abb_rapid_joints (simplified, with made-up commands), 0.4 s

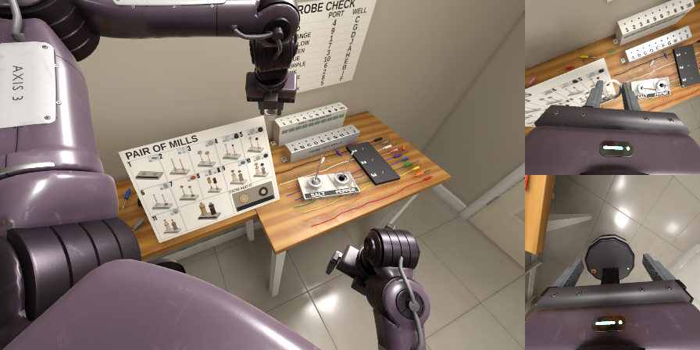R joints -2 1 -29 118 0 -115 30, 371 -58 90, 0 0 -100, 0 -100 0, 110. L joints 132 47 -123 101 -78 0 -12, 573 310 333, 39 23 -89, 49 -87 0, 34. Torso joints 788. Base. Head 33 49. Camera 123 41 675, 54 36 -76, 55 -84 0
T_ROB_R: MoveAbsJ [-2.4,1.4,-29.5,117.6,0.0,-114.7,29.5], v10, fine, tool0;
T_ROB_R: g_MoveTo 110.0;
T_ROB_L: MoveAbsJ [131.9,47.1,-123.5,101.0,-78.2,-0.1,-12.1], v10, fine, tool0;
T_ROB_L: g_MoveTo 34.3;
Set_torso [787.7];
Set_base [0.0,0.0,0.0];
Set_head [33.1,49.2];

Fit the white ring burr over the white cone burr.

T_ROB_R: MoveAbsJ [-2.3,1.5,-29.7,117.5,-0.1,-114.7,29.8], v300, fine, tool0;
T_ROB_L: MoveAbsJ [132.0,47.5,-123.5,101.2,-78.1,-0.2,-12.2], v400, fine, tool0;
T_ROB_L: g_MoveTo 30.2;
Set_base [13.6,-43.6,-7.4];
